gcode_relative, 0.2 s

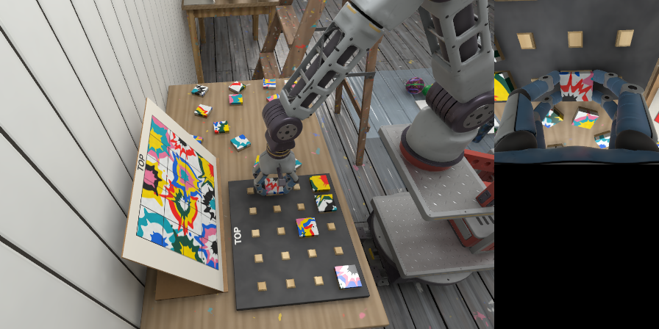R 780 74 39, 1 0 -100, 100 0 1, 45, tips 19 -30 146, 18 31 147, -18 31 146, -18 -31 146. Camera 896 555 746, -5 -62 -78, -100 9 -1

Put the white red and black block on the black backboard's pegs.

G91 G1 X-0.7 Y-0.4 Z-4.1 A0.0 B0.0 C0.0 S30.5
